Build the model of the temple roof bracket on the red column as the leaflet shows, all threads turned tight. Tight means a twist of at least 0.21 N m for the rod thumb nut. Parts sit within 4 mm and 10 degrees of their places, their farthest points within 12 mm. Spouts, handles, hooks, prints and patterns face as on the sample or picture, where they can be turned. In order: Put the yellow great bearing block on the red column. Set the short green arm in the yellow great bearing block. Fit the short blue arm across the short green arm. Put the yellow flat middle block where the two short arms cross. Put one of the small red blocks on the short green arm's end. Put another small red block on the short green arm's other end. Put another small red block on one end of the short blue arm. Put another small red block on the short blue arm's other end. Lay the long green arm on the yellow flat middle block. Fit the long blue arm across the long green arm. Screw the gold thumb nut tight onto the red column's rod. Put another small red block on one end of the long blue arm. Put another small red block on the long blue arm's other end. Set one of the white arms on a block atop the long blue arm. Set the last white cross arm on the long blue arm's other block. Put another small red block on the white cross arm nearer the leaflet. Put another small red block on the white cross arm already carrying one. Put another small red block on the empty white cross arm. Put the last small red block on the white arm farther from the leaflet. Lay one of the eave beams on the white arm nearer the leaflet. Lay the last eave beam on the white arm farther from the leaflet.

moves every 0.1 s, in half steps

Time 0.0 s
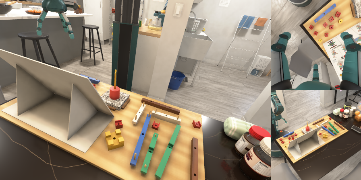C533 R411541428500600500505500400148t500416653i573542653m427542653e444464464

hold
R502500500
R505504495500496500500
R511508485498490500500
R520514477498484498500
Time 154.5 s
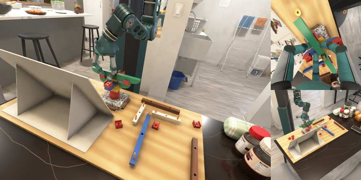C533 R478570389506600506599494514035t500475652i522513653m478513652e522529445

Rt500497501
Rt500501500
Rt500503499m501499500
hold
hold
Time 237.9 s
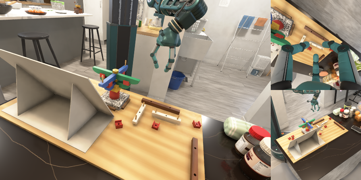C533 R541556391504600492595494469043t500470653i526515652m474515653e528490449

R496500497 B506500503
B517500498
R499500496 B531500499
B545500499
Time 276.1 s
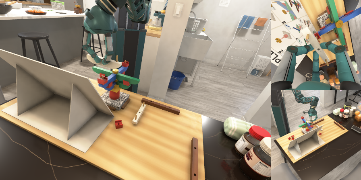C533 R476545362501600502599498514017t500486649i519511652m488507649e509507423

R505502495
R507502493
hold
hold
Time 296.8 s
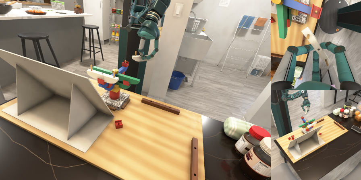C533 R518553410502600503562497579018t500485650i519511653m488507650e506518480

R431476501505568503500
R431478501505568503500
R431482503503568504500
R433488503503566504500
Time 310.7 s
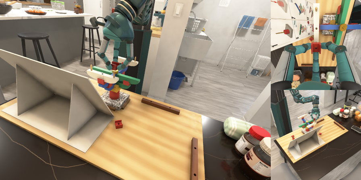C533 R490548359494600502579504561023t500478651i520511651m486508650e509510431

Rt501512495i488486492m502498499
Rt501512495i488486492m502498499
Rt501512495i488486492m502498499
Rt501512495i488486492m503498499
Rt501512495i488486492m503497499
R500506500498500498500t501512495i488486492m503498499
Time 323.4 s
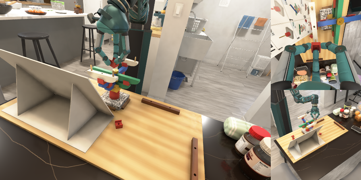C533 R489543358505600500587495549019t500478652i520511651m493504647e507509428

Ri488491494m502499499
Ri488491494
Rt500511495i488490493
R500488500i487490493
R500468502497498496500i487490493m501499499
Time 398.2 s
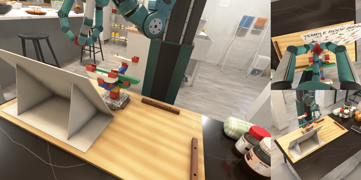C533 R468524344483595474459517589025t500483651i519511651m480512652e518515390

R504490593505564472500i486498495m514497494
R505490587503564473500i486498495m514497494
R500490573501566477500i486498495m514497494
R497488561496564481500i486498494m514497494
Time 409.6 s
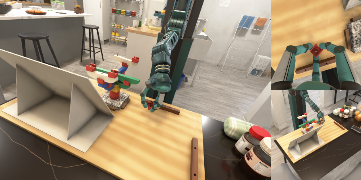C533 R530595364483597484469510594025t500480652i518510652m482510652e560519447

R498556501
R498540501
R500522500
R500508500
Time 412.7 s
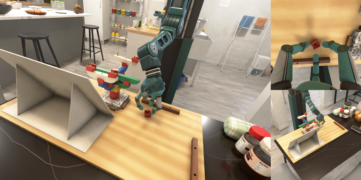C533 R528598365500600501445499583044t500470652i526515652m474515652e551517432

R500532500
R500526500
R501522502
R500514500
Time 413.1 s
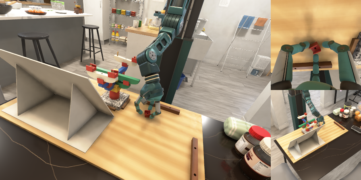C533 R528604365500600501445499583044t500470652i526515652m474515652e549517430

R500510500
hold
hold
hold
Rt500505500i496498500m505497500
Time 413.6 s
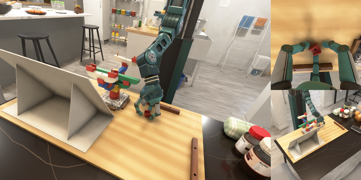C533 R528605365500600501445499583044t500470652i526515652m474515652e549516429

Rm508495500
Rt500505500i496498500m504498500
Rt500505500i496498500m504498500
Rt500505500i496498500m503498500
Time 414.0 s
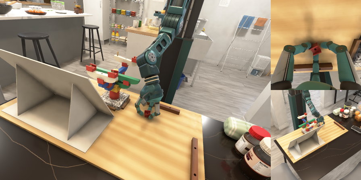C533 R528605365500600501445499583032t500476653i522513652m479512653e549516429

Rt500499500i496498500m501500500
Rt500505498i495497498m507496497
Rt500510496i490494495m513493494
Rt500514494i487492492m516491491
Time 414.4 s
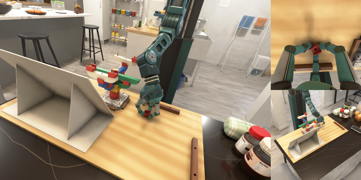C533 R528605365500600501445499583026t500477653i517510651m481511652e549516429

Ri489493494m516491492
Rt500509496i495497497m511494495
hold
Ri495497498
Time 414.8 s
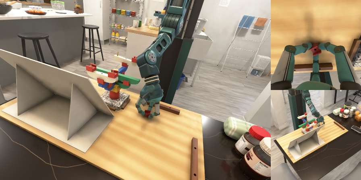C533 R528605365500600501445499583025t500477652i516509650m481511652e549516429

hold
hold
R500480500
R500458500
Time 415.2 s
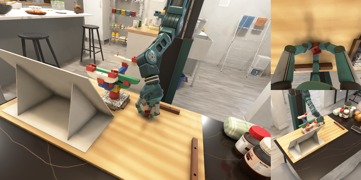C533 R528604365500600501445500583026t500477652i516509651m481511652e549517430

R500432500500502500500
R500414500
R500394500t500510496i494496497m511493494
R497384502t500511495i493495496m513492493
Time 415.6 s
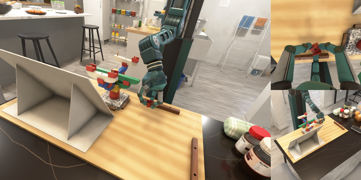C533 R528587365500600500445500584026t500477652i516509650m481511652e553518435

R487376506500502500500t500513494i491494495m514491492
R478378513502504499500i491494495m515490492
R462384527502510499500m515490492
R445396536500514497500m515490492
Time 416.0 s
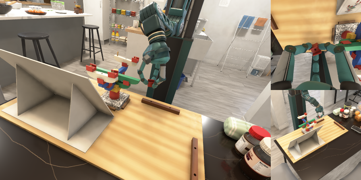C533 R524562368500600500448500585025t500478652i516509650m481511652e552518436

R425422553500518497500
R407448563500522497500
R398472570500526497500i492494496m515490492
R394484572500526497500m515490492
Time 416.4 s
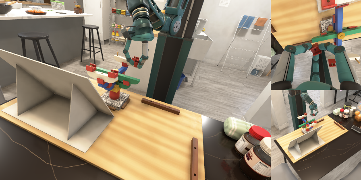C533 R507550380502600499462502592025t500478652i516509650m481511652e546517436

R396488574500524497500m515490492
R400490570499522498500m515490492
R412490562500520500500m515490492
R428492551502516499500t500512495i493495497m513490493
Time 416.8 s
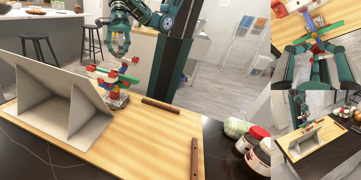C533 R487548394504600498477503597025t500478652i516509650m481511652e537515437

R448494537502510499500t500510496i495496498m512491494
R464496525500506500500t500509496i497497499m510492495
R480498514501504502500i496497498m510492495
Ri496497498m510492495
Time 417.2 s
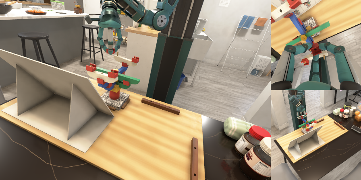C533 R478547400504600498482503598026t500477652i516509651m481511652e531514438

Ri496497498m510492495
Ri496497498m510492495
Ri496497498m510492495 B499500500
Ri496497498m510492495 B490500500
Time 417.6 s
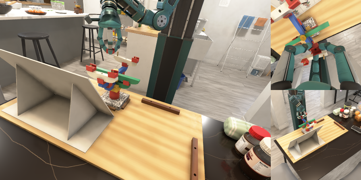C533 R478547400504600498483503598026t500477652i516509651m481511652e532514438

Ri496497498m510492495 B475500500
Ri496497498m510492495 B462500500
Ri496497498m510491494 B458500500
Ri496497498m510491494 B466500500
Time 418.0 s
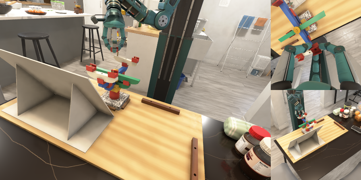C533 R483547412504600498483502598026t500477652i516509651m481511652e536514450

Ri496497498m510491494 B482500500
Ri496497498m510491495
Ri496497498m510491495
Ri496497498m510491495
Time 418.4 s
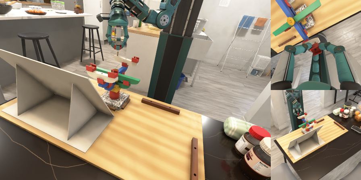C533 R484547417504600498483503598026t500477652i516509651m481511652e538514455

Ri497497498m510491494
Ri497497498m510491494
Ri497497499m510491495
Ri497497499m510491495
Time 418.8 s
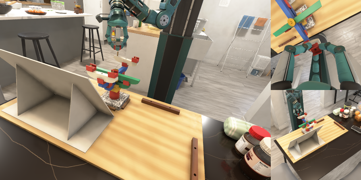C533 R485547417504600498483503598026t500477652i516510651m481511652e537514454

Rt500510496i496497499m510491495
Ri496496498m510491495
Ri496496498m510491495
R502502503501502502500i496496498m510491495
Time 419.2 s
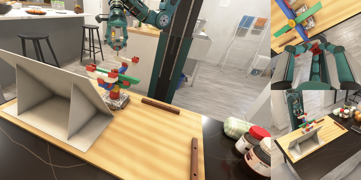C533 R484547416504600498483502598026t500477652i516509651m481511652e537514454

R505506507501506504500i497497498m510491495
R505512504502508506500i497497498m510491495
R502512499i497497498m510491495
R500512497i497497498m510491494
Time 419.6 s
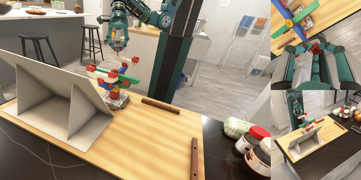C533 R485549417501600499487501599026t500477652i516509651m481511652e540515455

R499512498i497497499m510491495
R498514501i497497499m510491495
R500516503i497497499m510491495
R500516503i496496498m510490494
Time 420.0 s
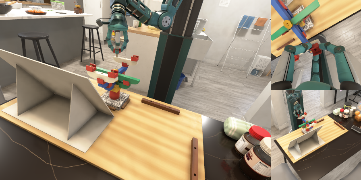C533 R484551417501600499487501599026t500477652i517510651m481511652e541515455

Ri497496498m510491495
Rt500511495i495495497m511490494
Rt500512495i493494497m513489493
Rt500513494i492494496m514488492
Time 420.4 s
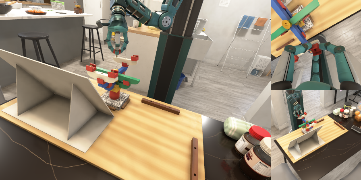C533 R484552417501600499487501599025t500478652i516509651m481511652e541515455

R500506500498500497500i492494496m514488492
R498512501495500486500i492494496m514488492
R498518501493500483500i492494496m514488492
R500522500496500488500i493494497m514488492
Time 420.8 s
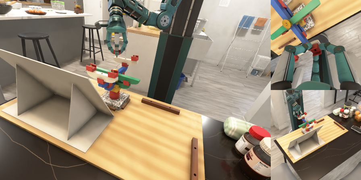C533 R484554417507600496487505599025t500478652i516509650m481511651e538514455

R502524499i493494497m514488492
R502524499i493494496m514488492
R503522500i493494496m514488492
Ri493494496m514488492
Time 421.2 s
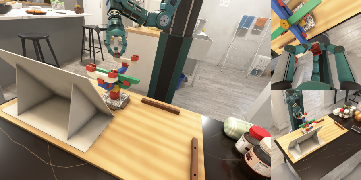C533 R484557417509599496487505599025t500478651i516509650m481511651e538514456

Ri493494496m514488492
R502504499i493494496m514488492
R502500499i493494496m514488492
R502498499i493494496m514488492
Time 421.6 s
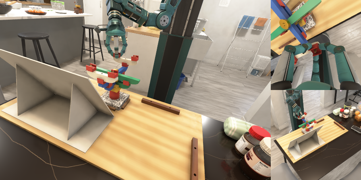C533 R484557417509599496487505599025t500478651i516509650m481511651e538514456

R502498499i493494496m514488492
Ri493494497m514488492
Rt500509496i499498499m509491495
Ri498498499m509491495
Rt500510496i498497499m509491495
Rt500506498i499498500m505495498
Rt500501500i499500500m501499500
Rt500499500i501500500m499500500
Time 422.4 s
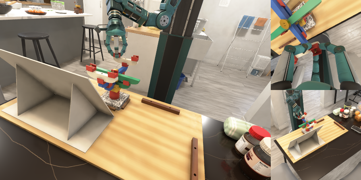C533 R484557417509599496487505599028t500476652i517510651m480512652e538514456

Rt500499500i501501500m499501500
Rt500498500i502501500m499501500
hold
Rt500499499
hold
Rt500501500
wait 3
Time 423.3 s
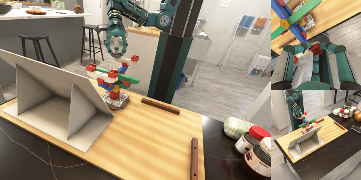C533 R484557417509599496487505599031t500475652i519511651m479512652e538514456

R500472500t500499500i501500500m499500500
R505448497t500498500i502501500m498501500
R531436481500494503500
R566444461500486503500t500498500i504502500m498501500
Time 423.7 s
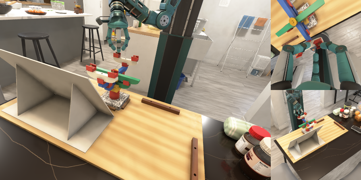C533 R488547415508600496484505599035t500473652i521512651m477513652e538514455

R596466445501480504500t500498500i504502501m498501500
R610488434501476504500t500498500i504502501m498501500
R616508432501474504500i503502501m498501500
R614516432501472504500
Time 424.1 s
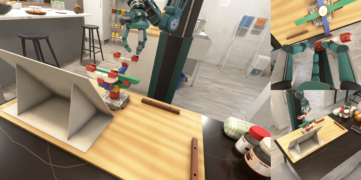C533 R510545402505600498467503594041t500471652i525514652m475514652e549517453

R612522433501470504500
R612526433500470503500t500499500
R607540437500470503500
R602558440500472503500
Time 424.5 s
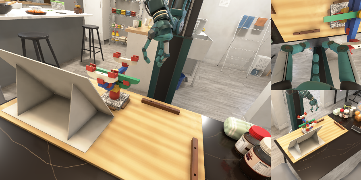C533 R532552389502600500448501585042t500470652i525515652m474515652e558518453

R586582449500478503500
R569600459500482503500
R546618472498488501500
R526624484
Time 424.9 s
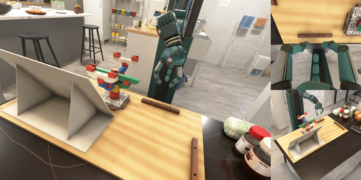C533 R546573381500600501439499579042t500470652i525515652m474515652e562519455

R508618494499498498500
R499602498
R497578500
R498554501
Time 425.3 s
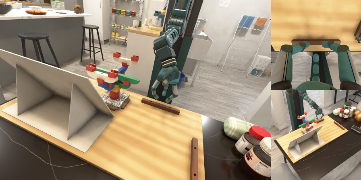C533 R546592381500600501438500579043t500470652i525515652m474515652e561518453

R500528500
hold
hold
hold
R498518501
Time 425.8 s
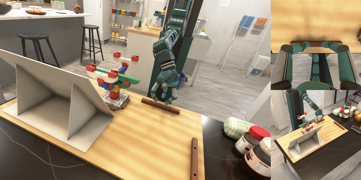C533 R546594381500600500438500579043t500470652i525515652m474515652e561518452

R498534501498500501500
R498540501
R499534498
R500526500
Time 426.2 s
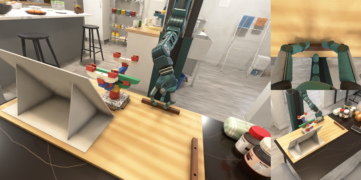C533 R546601381500600500438500579043t500470652i525515652m474515652e560518450

R500520500
R501514502
R501510504
hold
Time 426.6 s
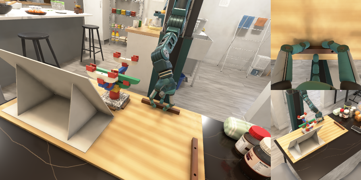C533 R546604381500600499438500579043t500470652i525515652m474515652e559518449

hold
hold
Rt500502500i498499500m502499500
Rt500507500i493496500m507496500
Rt500511500i491495500m509495500
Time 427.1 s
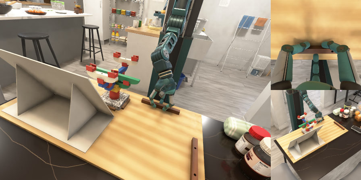C533 R546604381500600499438500579038t500473652i523513652m477514652e560518450

Rt500501500i497498499m503498499
Rt500506498i491495496m509495496
Rt500509496i487492493m513492493
Rt500510496
